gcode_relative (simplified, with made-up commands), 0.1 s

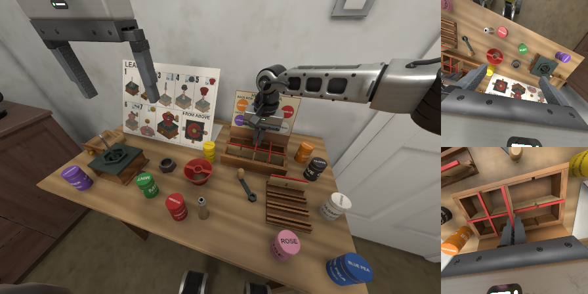R 528 -57 76, 1 1 -100, 16 99 1, 3. L 340 218 312, 0 0 -100, 0 100 0, 110. Base. Head 9 43. Camera 122 12 414, 72 11 -68, 15 -99 0

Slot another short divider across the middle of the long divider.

T1 G91 G1 X-0.1 Y-0.1 Z-2.1 A0.0 B0.0 C0.0 S0.0
